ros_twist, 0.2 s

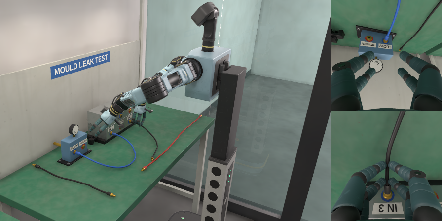R 485 -54 57, 10 -1 -99, 3 100 0, 3, tips 19 -8 133, 19 11 133, -19 11 132, -19 -9 133. L 457 421 206, 60 22 -77, -28 96 5, 45, tips 18 31 131, 19 -31 131, -19 -31 131, -19 30 131. Base. Camera -483 1637 948, 39 -84 -38, -90 -44 7

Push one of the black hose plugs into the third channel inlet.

right_twist: {linear: {x: 0.018, y: -0.003, z: -0.005}, angular: {x: 0.00, y: 0.00, z: 0.00}}
right_gripper: {position: 0.000}
right_thumb: {thumb_x: 0.001, thumb_y: -0.114, thumb_z: 0.089}
right_index: {index_x: 0.000, index_y: 0.122, index_z: 0.144}
right_middle: {middle_x: 0.000, middle_y: 0.119, middle_z: 0.139}
right_ring: {ring_x: 0.000, ring_y: -0.121, ring_z: 0.143}
left_twist: {linear: {x: -0.001, y: -0.008, z: 0.004}, angular: {x: -0.14, y: 0.03, z: 0.17}}
left_gripper: {position: 0.045}
left_thumb: {thumb_x: 0.000, thumb_y: 0.000, thumb_z: 0.000}
left_index: {index_x: 0.000, index_y: 0.000, index_z: 0.000}
left_middle: {middle_x: 0.000, middle_y: 0.000, middle_z: 0.000}
left_ring: {ring_x: 0.000, ring_y: 0.000, ring_z: 0.000}
cmd_vel: {linear: {x: -0.002, y: 0.000}, angular: {z: 0.00}}
